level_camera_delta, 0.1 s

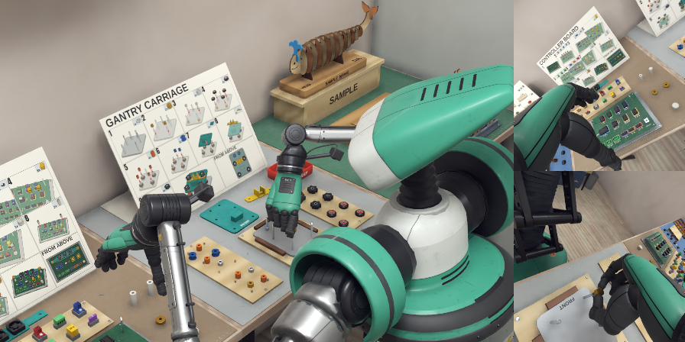R 67 1162 1575, 1 100 0, -21 0 -98, 2, tips 18 34 106, 18 58 108, 6 45 64, -10 42 57, -22 41 52. L -216 949 1169, 0 100 0, 73 0 -68, 96, tips 15 12 123, 21 -106 124, 4 -106 125, -13 -107 122, -28 -104 102. Base. Camera 2065, -1 53 85, 100 1 0

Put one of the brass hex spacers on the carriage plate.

R499503500500500500498t500503499i500497498m500500500r500499501l500500500 L500500500 B500500500
